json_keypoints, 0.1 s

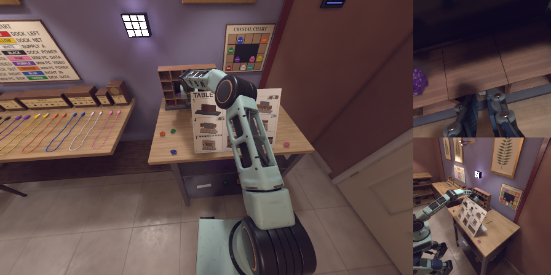R 794 268 50, 54 9 -84, 16 -99 0, 15. Base. Camera -1 137 586, 67 2 -74, 3 -100 0
{"arm": {"points": [729.2, 257.4, 150.1, 791.2, 284.9, 49.6, 796.8, 250.7, 49.7]}, "base": [0.0, 0.0, 0.000]}

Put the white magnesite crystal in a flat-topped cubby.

{"arm": {"points": [733.3, 257.4, 150.2, 795.2, 285.0, 49.7, 800.7, 250.8, 49.6]}, "base": [0.2, 0.1, 0.000]}
